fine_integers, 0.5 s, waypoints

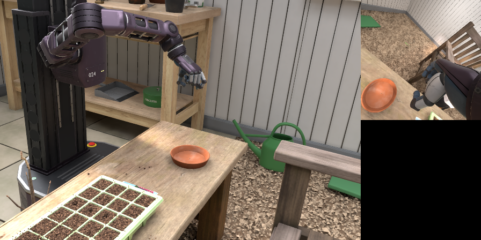R 548 -33 296, 0 0 -100, 100 1 0, 25, tips 13 13 91, 13 64 91, 5 37 63, -9 34 56, -18 32 50. Camera 1025 -1095 675, -40 83 -39, 89 45 6
54831,-3344,29611,-22079,-22287,36,2485,1327,1268,9106,1346,6355,9119,487,3671,6276,-862,3375,5552,-1829,3232,5043

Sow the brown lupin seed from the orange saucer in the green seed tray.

55229,-1106,21530,-22219,-22172,-17,824,1408,2377,9034,1452,5325,9154,486,3669,6265,-865,3387,5595,-1812,3232,5040
